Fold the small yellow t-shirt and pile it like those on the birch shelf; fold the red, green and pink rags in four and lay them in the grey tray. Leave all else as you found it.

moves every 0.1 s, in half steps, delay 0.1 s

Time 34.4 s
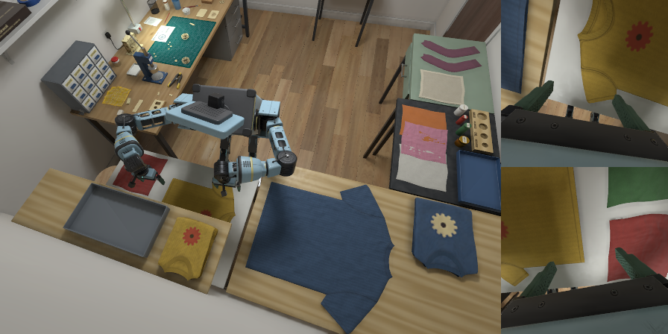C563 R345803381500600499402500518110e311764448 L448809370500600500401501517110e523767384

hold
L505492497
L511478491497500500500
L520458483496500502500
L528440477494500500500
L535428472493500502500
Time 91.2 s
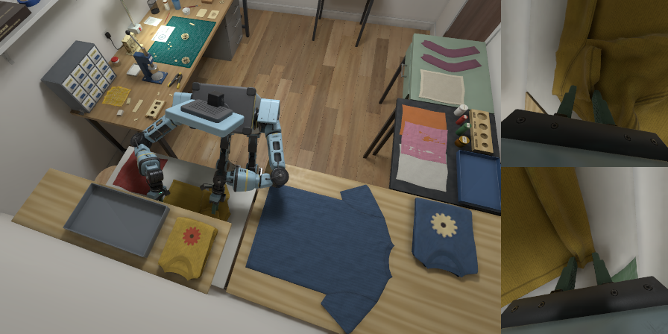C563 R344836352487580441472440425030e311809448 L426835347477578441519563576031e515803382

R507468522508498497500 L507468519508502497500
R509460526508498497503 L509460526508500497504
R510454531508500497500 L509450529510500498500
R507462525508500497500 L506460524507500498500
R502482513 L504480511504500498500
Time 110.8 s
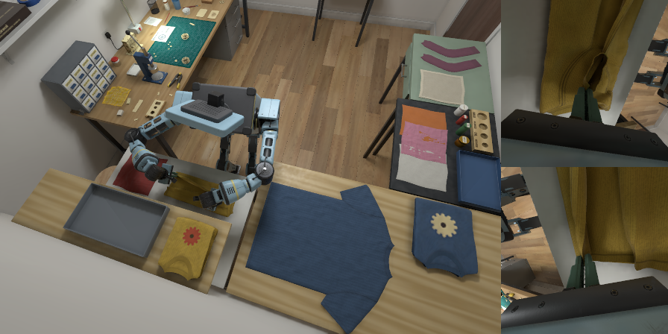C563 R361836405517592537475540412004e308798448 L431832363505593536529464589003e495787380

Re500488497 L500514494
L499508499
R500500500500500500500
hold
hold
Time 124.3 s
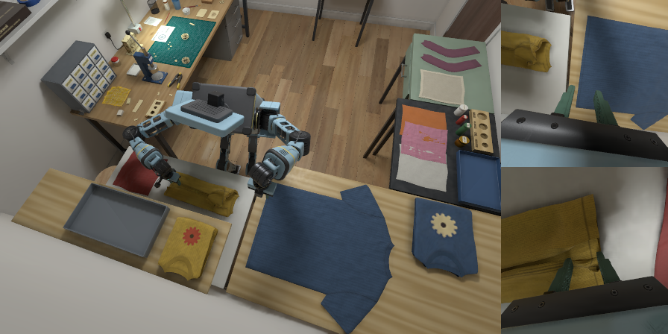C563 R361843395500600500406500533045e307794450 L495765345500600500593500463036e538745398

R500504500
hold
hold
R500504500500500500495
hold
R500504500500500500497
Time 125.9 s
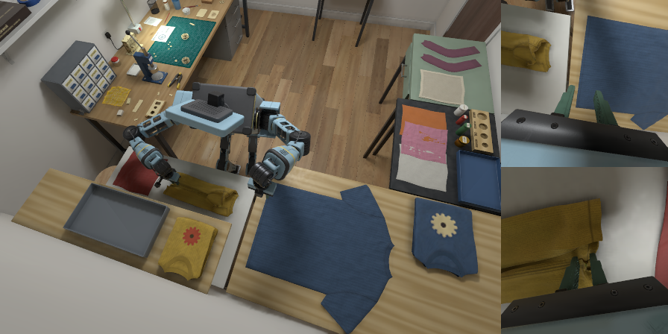C563 R360843395500600499406500533020e307794451 L496765345500600500593500463036e538745398

R500504500500500500496
hold
R500504500501500499493
hold
hold
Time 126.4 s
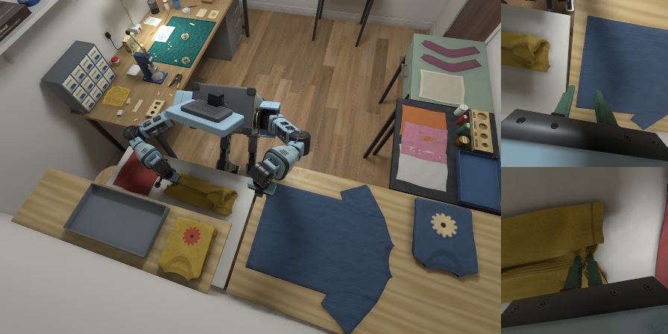C563 R360843395501600500406501533011e307794451 L495765345500600500593500463036e538745398

hold
R500504500500500500495
R500504500500500500495
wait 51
R503494500
R504484498500500503500
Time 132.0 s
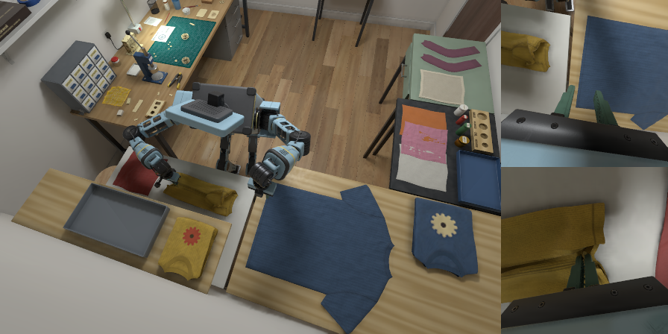C563 R361843395501600500406501533004e307795451 L495765345500600500593500463036e538745398

R508472497
R512462495501500501500
R517456493501500501500
R521456492500500503500
R525458490502500504500
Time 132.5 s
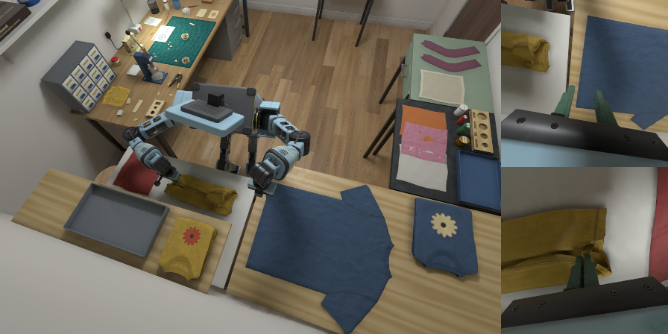C563 R364834394499600500406499533004e308792447 L495765345500600500593500463036e538745398

R528462490502500504500
R529466488e522478466
R526470488501500501500e518478471
R521478492501500501500e514480478
R514488496e509486487
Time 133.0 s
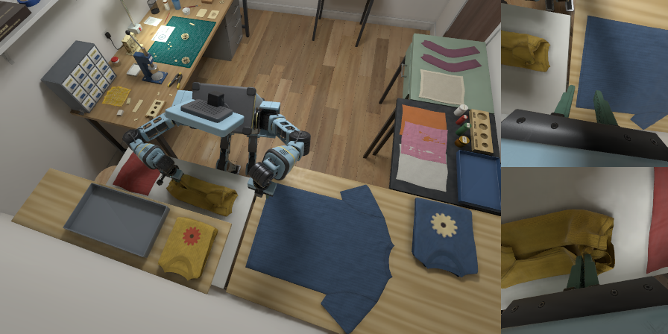C563 R371825391496600501406496533004e314787438 L495765345500600500593500463036e538745398

R505492497499500501500e505490494
Re501496499
hold
R500502500
hold
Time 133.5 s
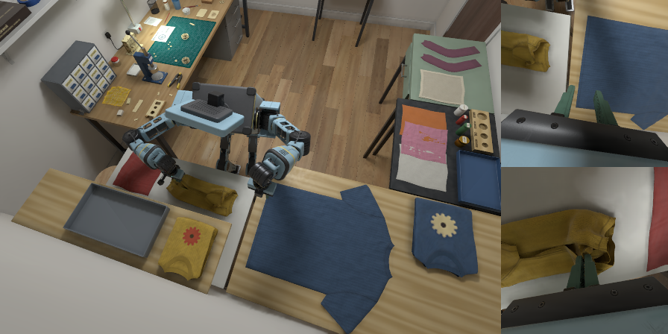C563 R372824391495600501406495533004e315785436 L495765345500600500593500463036e538745398

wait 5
R500498500
R507492498
R512486495501500501500e512478487
R521476492e516466482
R528468490500500503500e521468476
R535468488502500504500e529462470
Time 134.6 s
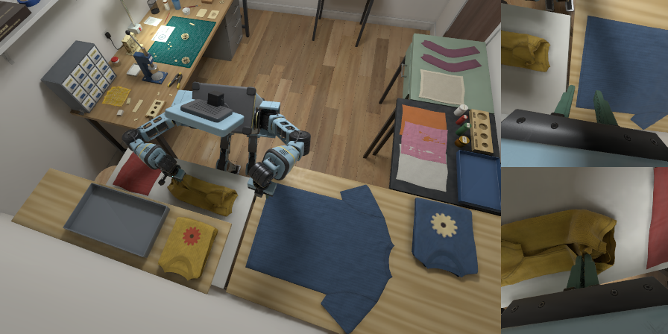C563 R375821390495600502406494533004e317781434 L495765345500600500593500463036e538745398

R537468485502500504500e532458470
R539470486500500503500e535462472
R539474486500500503500e534466474
R540478485500500503500e537458476
R543482485500500503500
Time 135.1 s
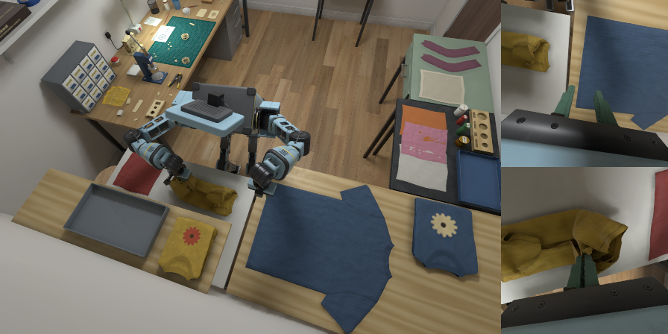C563 R386812386491600503406491533004e328768425 L495765345500600500593500463036e538745398

R544486483502500504500
R547488483
R547488483500500503500e545474476
R547490483500500503500e550462480
R547492483502500504500e551472478
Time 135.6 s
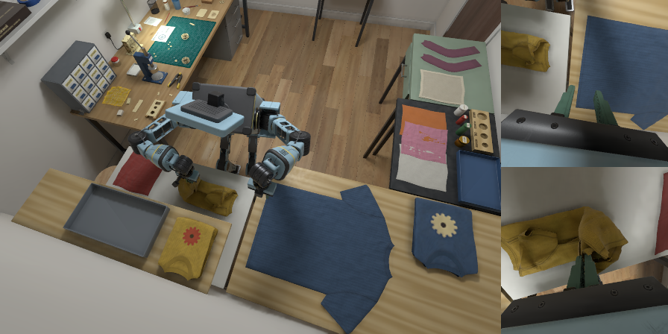C563 R398808381488599503406487533004e340762418 L495765345500600500593500463036e538745398

R547496483e552488474
R547500483500500503500
R546504484500500503500
R544510483502500504500
R544516483502500504500
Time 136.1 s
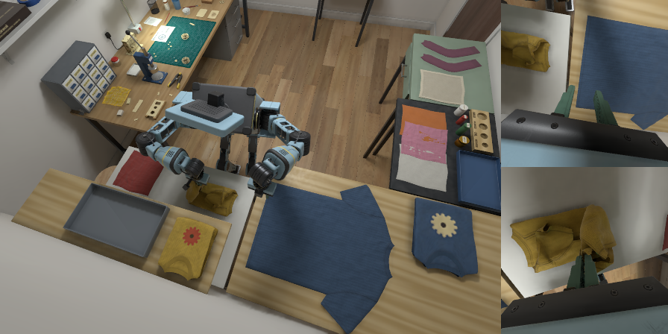C563 R411808377484599505407484533004e354760412 L495765345500600500593500463036e538745398

R544520483502500504500
R543522485500500503500
R543526485500500503500
R543528485502500504500
R540526485e552508487
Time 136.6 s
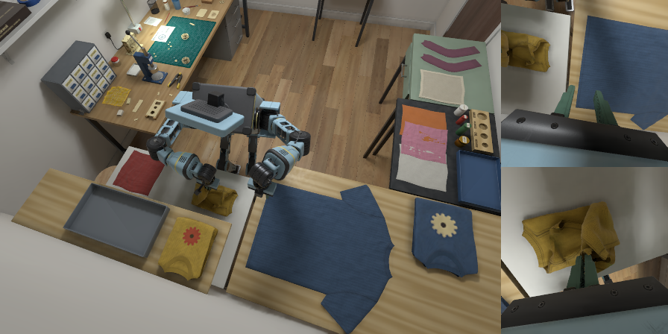C563 R421813373481598506408480533004e365763408 L495765345500600500593500463036e538745398

R539526486499500504500
R539528486499500504500
R539530486502500504500
R536532486
R535534488500498503500
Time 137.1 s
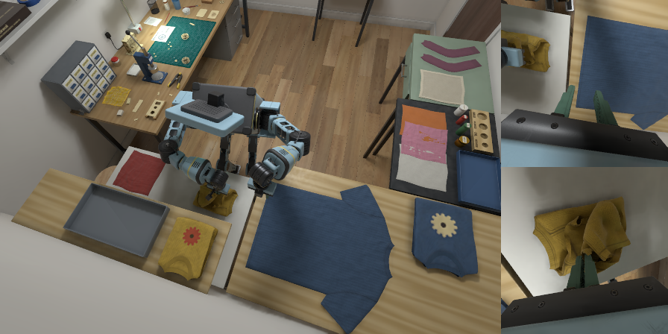C563 R433822369477597508409476532004e381768404 L495765345500600500593500463036e538745398

R531532490500498503500
R526528491500500503500
R519524493500500503500
R512516495
hold
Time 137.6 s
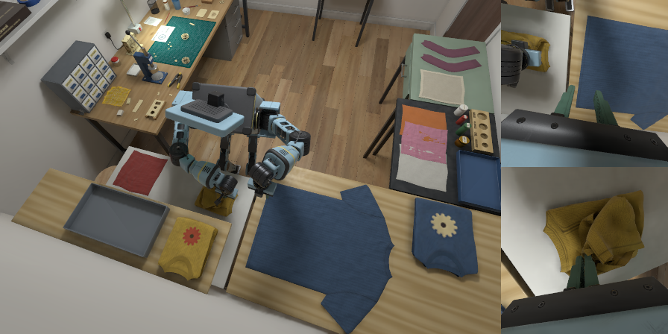C563 R440829367474596508409473532004e389773404 L495765345500600500593500463036e538745398

hold
R500500500
hold
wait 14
R495490503
R486480507
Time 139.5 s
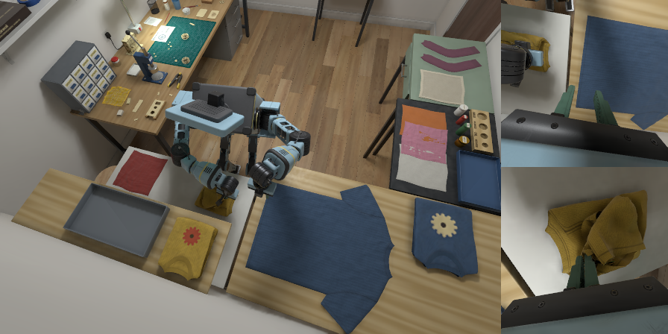C563 R440829367474596508409473531004e389773404 L495765345500600500593500463036e538745398

R475470507500502497500e465476504
R467462511498502496500e452468506
R460456512498500496500
R457458515500500494500
R454458516500500494500
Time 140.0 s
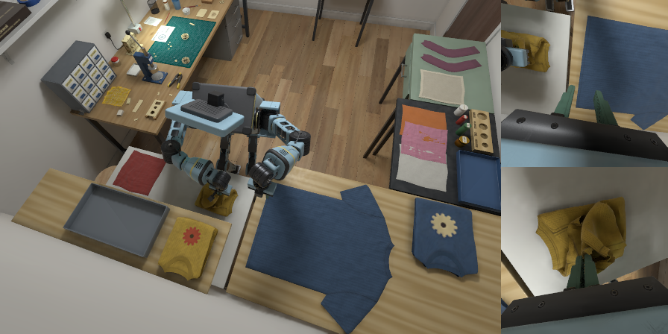C563 R432820369477597507408476532004e380767405 L495765345500600500593500463036e538745398

R453460517498500496500
R452462519498500496500
R449462519
R446464519501500496500e439478524
R445468520500500494500
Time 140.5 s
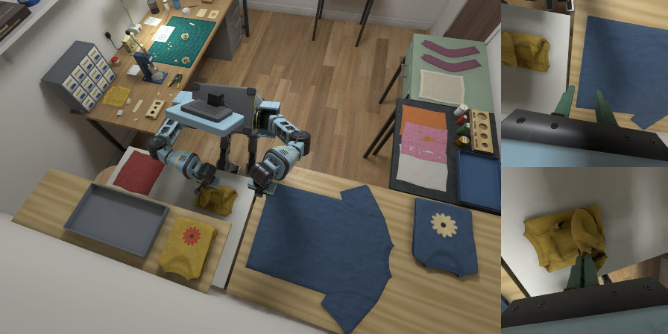C563 R417809375482598505407481532004e360760410 L495765345500600500593500463036e538745398

R442476521498500496500
R443482522498500496500
R445494520500500494500
R442502521
R439510521500500497500
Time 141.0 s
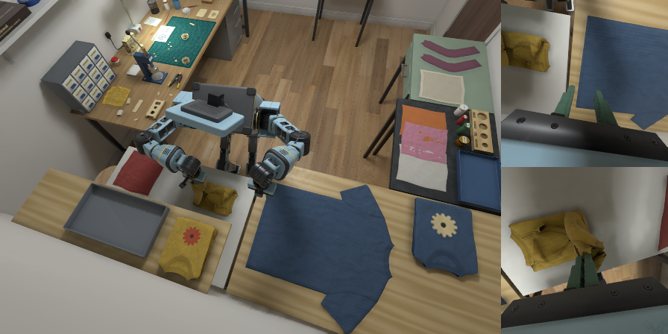C563 R404805380487599504406486532004e346759415 L495765345500600500593500463036e538745398

R439514521498500496500e439510536
R440518522498500496500e442508539
R442520521498502496500e444514539
R446522519
R446526519500500497500
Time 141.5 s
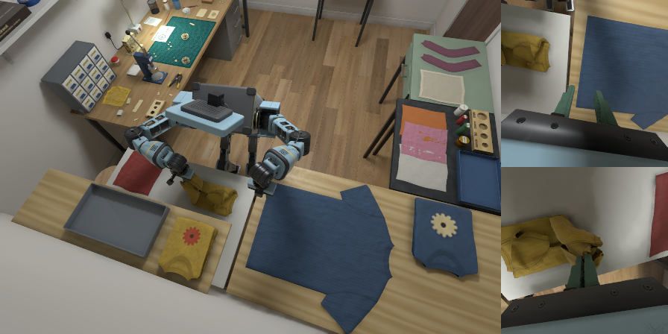C563 R386810386490599503406490533004e327764427 L495765345500600500593500463036e538745398

R449532519500500494500
R452538519
R452542519500500497500
R453546517498500496500
R456548517498500496500
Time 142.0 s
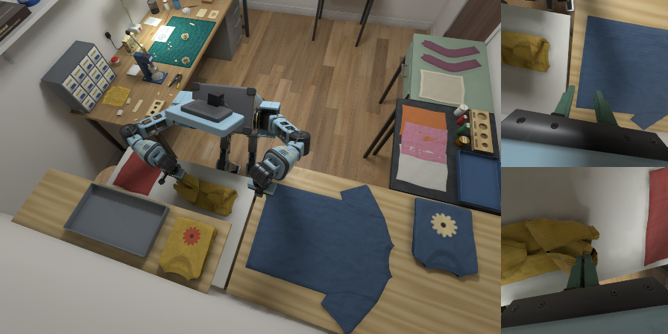C563 R373821390495600502406494533004e315772437 L495765345500600500593500463036e538745398

R460546515498500496500
R463546515498500496500
R463550515498500496500e474520541
R467548513498500496500
R472542510498500496500
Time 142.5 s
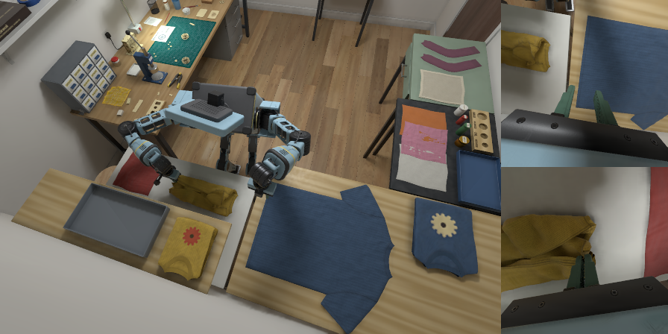C563 R363833394498600500406498533004e309778446 L495765345500600500593500463036e538745398

R479534508
R488520505
R495510503499500499500
hold
hold
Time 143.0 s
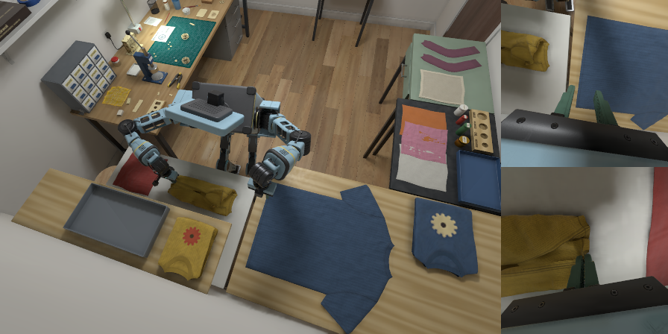C563 R359839396500600499406501533004e306781452 L495765345500600500593500463036e538745398

hold
hold
R504492498503500505500
R508484497505500512500
R512474495507500519500
R517468493507500525500
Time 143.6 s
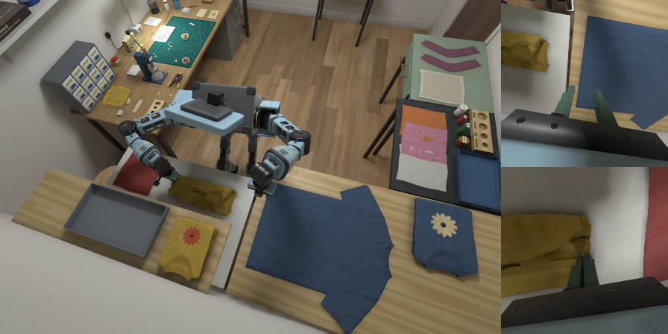C563 R360837395494600502406494533004e307780449 L495765345500600500593500463036e538745398

R519464493507500528500
R519464493510500531500
R518470492510500531500e553456440
R517474493510500531500e555448447
R515476495510500531500e559448451
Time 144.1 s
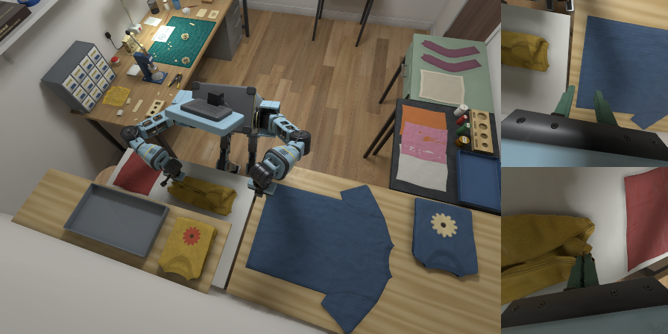C563 R366827393465593511412464531004e322769431 L495765345500600500593500463036e538745398

R517478496512500532500e566448452
R517478493509498532500e570446457
R517480493509498532500e571454462
R515482495510500531500e573460466
R512482495510500531500e575462470
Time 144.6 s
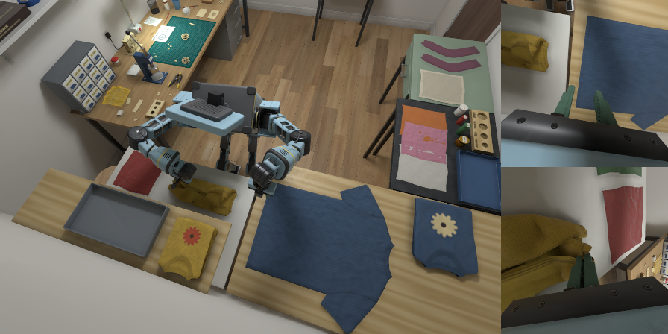C563 R369822392442579518425439527004e336758421 L495765345500600500593500463036e538745398

R511486494509500529500e572464476
R511490496509500524500e565472480
R508494497507500517500e544488486
R504496498504500511500e525500490
hold
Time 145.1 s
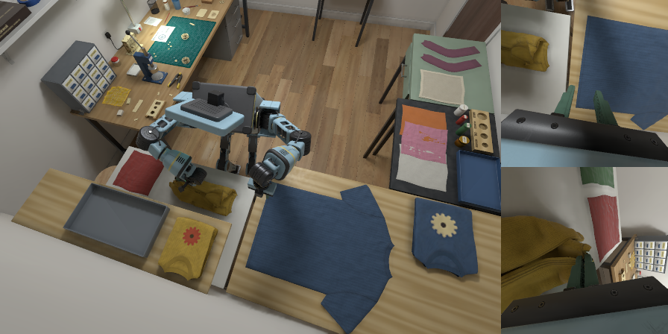C563 R372819391425562523441422522004e355751415 L496765345500600500593500463036e538745398

hold
hold
hold
R493502496
R483504495
R473506495500500497500
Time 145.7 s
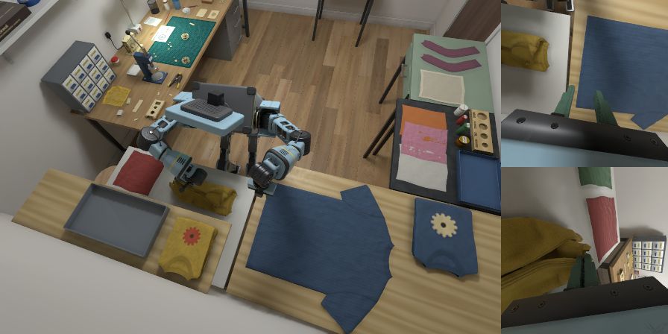C563 R371819390425562523442422522004e355751415 L495765345500600500593500463036e538745398

R466508494498500496500
R464510495497500495500
R469510496497500495500
R476512497498500496500
R484512500500500494500
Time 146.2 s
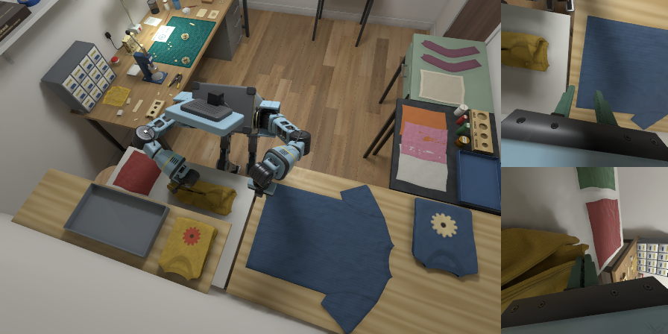C563 R362822389428566522438425523004e346753418 L495765345500600500593500463036e538745398

R492514503498500493500
R499516507495500490500
R502518513496500489500
R503518518496500489500e482500511
R504520520496500489500e481500513
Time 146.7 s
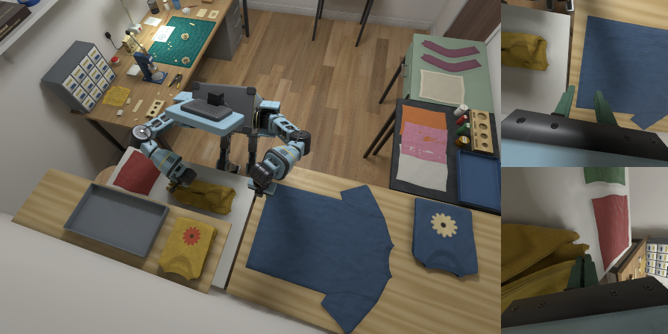C563 R362826391434573520432431525004e341754421 L495765345500600500593500463036e538745398

R506520521496500489500e478502513
R506518521496500489500
R506516521496500489500
R506516521498500487500
R505516518498500487500
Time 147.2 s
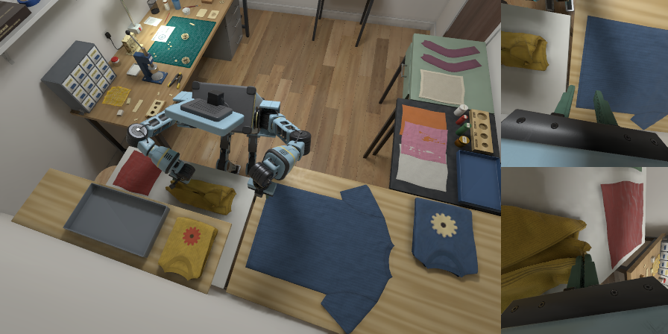C563 R363831397442579518425439527004e337754423 L495765345500600500593500463036e538745398

R507514517496500489500
R508514518496500489500
R507512519496500489500
R507512519496502489500
R508510518496502489500
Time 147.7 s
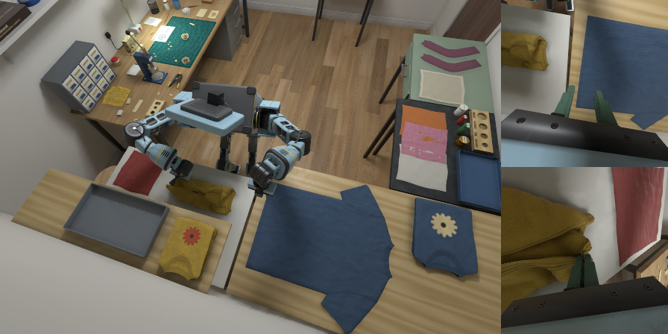C563 R364834402450585515419448528003e331756427 L495765345500600500593500463036e538745398

R508510518496500489500
R508510518496500489500
R507508517497500492500e481514513
R504506511498500493500e484520510
R502504507e486518507
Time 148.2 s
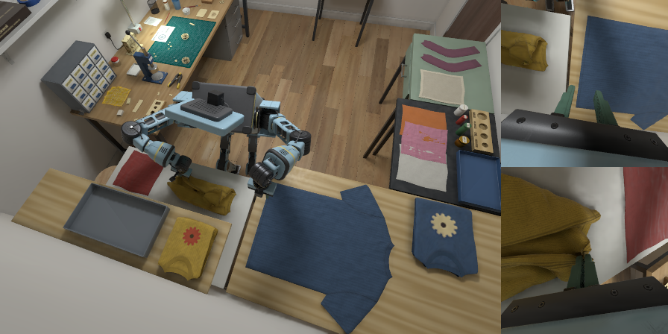C563 R367837406459590513415457530003e326759430 L495765345500600500593500463036e538745398

R502502504
hold
hold
hold
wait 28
R505500497 B500499499
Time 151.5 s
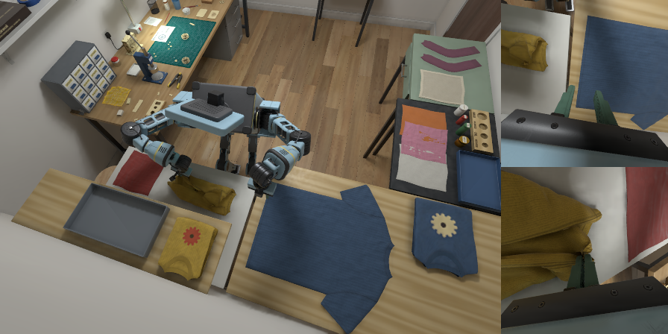C563 R367837407460591513415458530003e324761431 L495765345500600500593500463036e538745398

R514500493500498500500 B500496496
R523500489500496500500 B500493493
R529500485499496499500 B500491490
R537500482499494499500 B500489488
R545500479500494500500 B500487486
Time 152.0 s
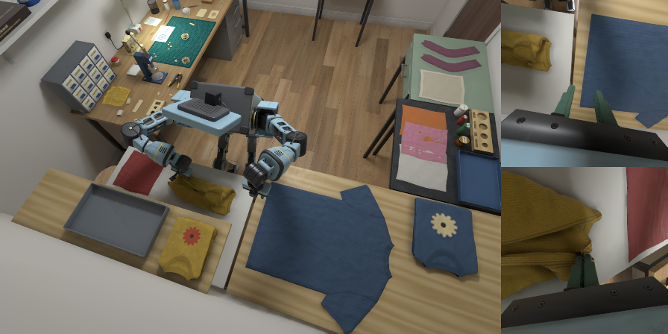C563 R367837406460591512414458530003e324761430 L487765344500600500592500460036e532745396

R548502476500494500500 B500486484
R550502477500494500500 B500485483
R548500479501492499500 B499485484
R548498479e542496470 B499486485
R544500480499494499500 B500487486
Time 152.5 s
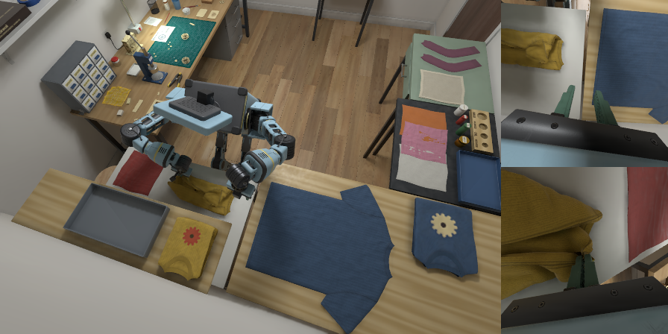C563 R367837407460591513414458530003e324762429 L472765344500600500589500455036e520745394

R537500482500494500500 B500489488
R529500485500496500500 B500491490
R522500490500498500500 L500500500 B500494493
R514500493500498500500 B500496496
hold
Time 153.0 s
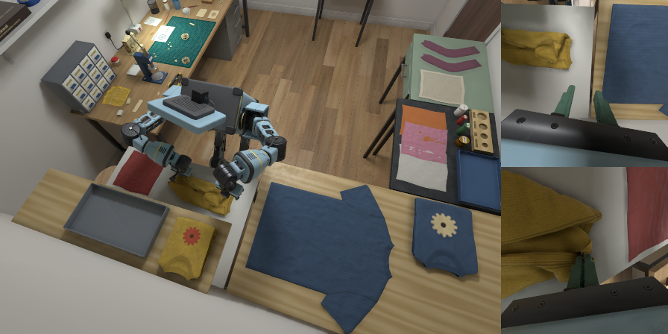C563 R367837407460591513414458530003e324762430 L461765344500600500588500452036e510745392

hold
hold
hold
R500500500
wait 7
R501500501 L493502505500494500500
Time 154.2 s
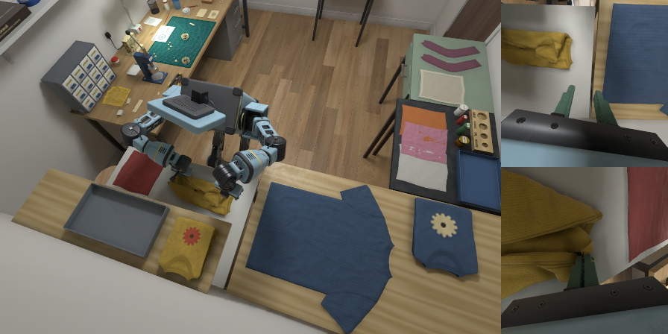C563 R367837406460591512414458530003e324762430 L461765344500600500588500452036e510745392

R502498504500500497500 L486504509501490501500
R500496506498500496500 L477506514503484503500
R500496506497500495500 L469508518504476504500
R503496508498500493500 L463512521504472504500
R503496508498500493500 L462514522504472504500
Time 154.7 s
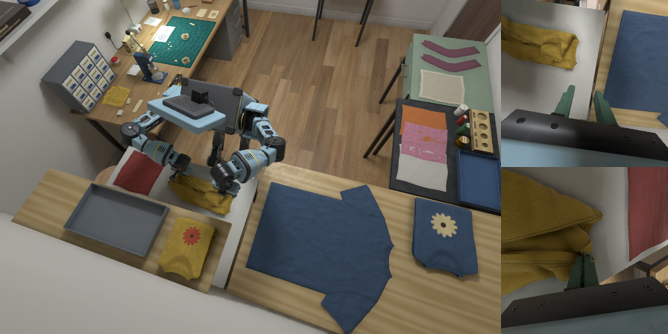C563 R368837407462592511413461530003e322761431 L456766347498600502593502463036e509745391

R503496508498500493500 L459516522503472505500e496500499
R502496510498500493500 L456518523503470505500e494496500
R502496510498500493500 L455518524504470504500
R502498510498500493500 L455520524504472504500
R503498508498500493500 L453522523504472504500
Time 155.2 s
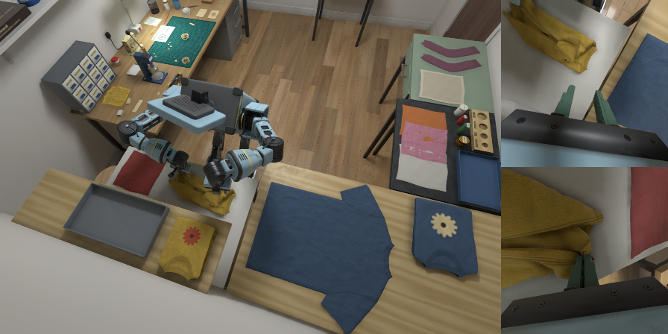C563 R368836410469595510411468531003e318761434 L444771353493600504599507492036e506745390

R503498508498500493500 L452522521504470504500
R502498510498500493500 L452522521503470505500e486496498
R502498510498500493500 L450524523503470505500
R502498510498500493500 L450524523504472504500
R502500510498500493500 L449526522506472505500
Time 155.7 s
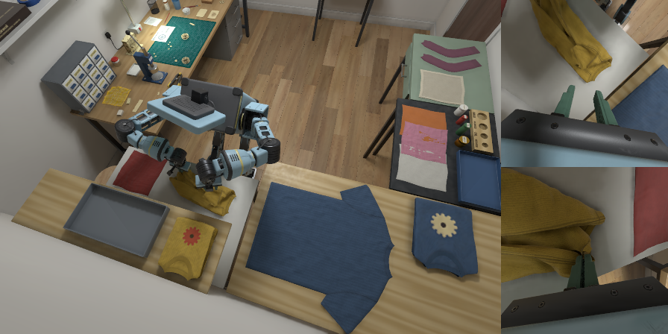C563 R369835412475596508409473531003e315761436 L432777358488599505598511518036e503745389

R502500510498500493500 L447526520505472507500e481514488
R502500510498500493500 L446528522506470505500e477516487
R503500508498500493500 L446530522507472504500
R502500510498500493500 L443530522509474505500
R502500510498500493500 L442532521512474508500
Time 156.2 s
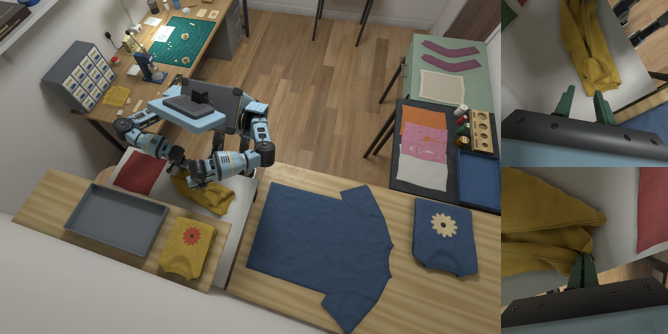C563 R370835415481598506407480532003e311762439 L417784364482598506589513543036e497748387

R502500510498500493500 L440534522512472508500
R502502510498500493500 L439536521513472506500e468510493
R502502510497500495500 L438538522513474506500e464508495
R502502510497500495500 L436540524510474506500
R502502510498500493500 L435542523510474506500
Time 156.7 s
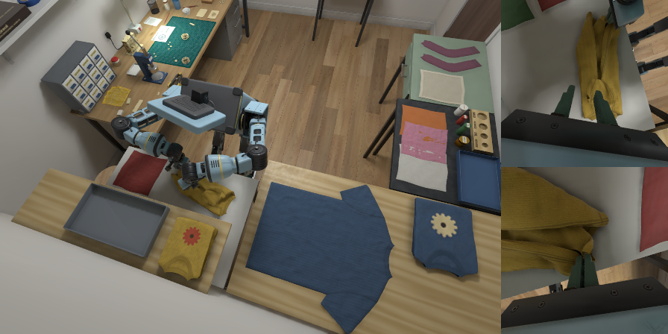C563 R370835418487599504406486532003e307763442 L401794370474596512575512566036e488751384

R502502510498502493500 L433542521512474508500
R502504510498500493500 L432546523513472506500e459518496
R502504510498500493500 L430548521513472506500e456516499
R501504511498500493500 L430548521510474506500e452516500
R501504511498500493500 L429550523510474506500
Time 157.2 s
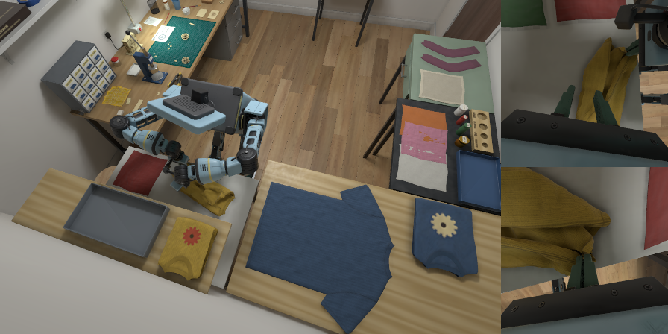C563 R371836421494600502406494533003e303765446 L381807376464592515553507585036e474757383

R502504510498500493500 L429550520510474506500
R502504510500500494500 L433548518510476506500
R501504508498500496500 L441542515509478505500
R500502506498500496500 L457530513506484505500e468510506
R502502504 L471520509504490504500
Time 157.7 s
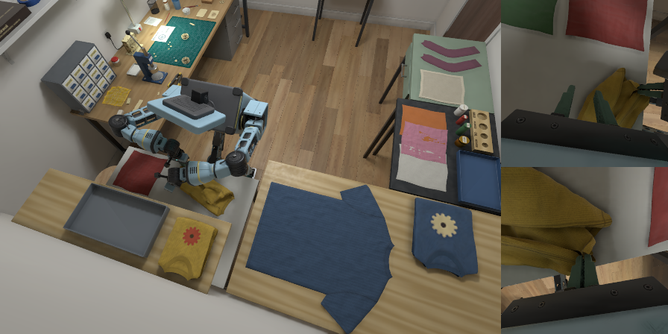C563 R371837423499600500405499533003e301767449 L363820380457589514532501595036e462764384

L486510504
hold
hold
hold
hold
L514492493499502499500
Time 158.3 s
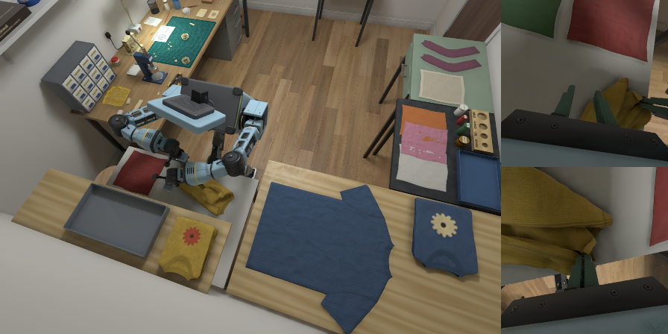C563 R371838424500600500405500532003e300767449 L360822381455588514530500595036e460764384

R497500500 L529484485497504497500
R494500498500498500500 L547474477495508493500
R493500493500496500500 L558466471494510492500
R491500489500496500500 L567462466492512491500e545474497
R489500488500496500500 L574464467491514489500e548470500
